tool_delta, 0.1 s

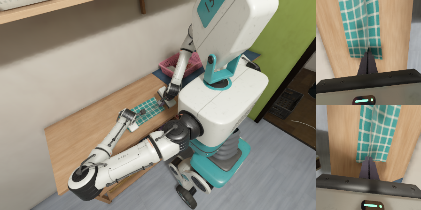R -48 743 655, -32 87 37, -52 -49 70, 2. L -253 743 504, -26 87 42, 55 49 -68, 2. Base. Camera 773, -7 75 66, 100 9 0

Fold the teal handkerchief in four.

R500495502499499500498 L500505501501500500498 B500500500
